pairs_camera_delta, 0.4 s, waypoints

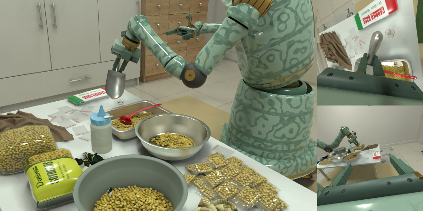R 99 -399 1707, -68 34 -65, -74 -31 60, 110. L -172 -140 1236, -46 78 43, 88 32 36, 17. Camera 559, 3 -92 -40

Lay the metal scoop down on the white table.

R: position x=+0 y=+0 z=+0 rotation rx=+0.0 ry=+0.0 rz=+0.1 | L: position x=+19 y=+17 z=+51 rotation rx=-9.8 ry=+22.6 rz=+7.7 grip=-17
